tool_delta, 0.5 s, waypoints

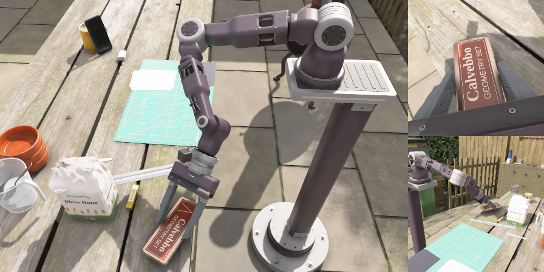R -73 722 368, -40 64 -66, -86 -2 51, 67. Camera 768, 0 74 67, 100 0 0

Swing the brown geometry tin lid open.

R495505502518500521495
